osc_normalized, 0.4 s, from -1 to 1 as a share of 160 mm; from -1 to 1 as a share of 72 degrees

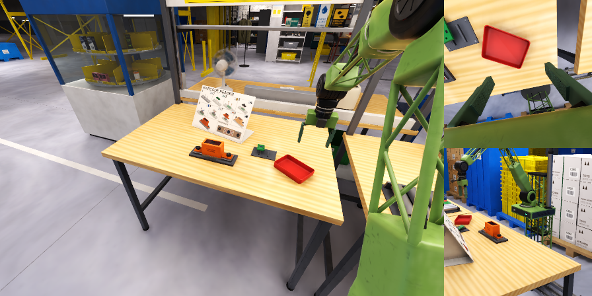R 805 92 213, 0 0 -100, 0 -100 0, 104. Base. Camera 22 226 666, 76 29 -58, 35 -94 0

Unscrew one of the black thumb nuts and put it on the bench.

[0.000, 0.000, 0.000, 0.000, 0.000, 0.000, -1.00, 0.000, 0.050, 0.019]
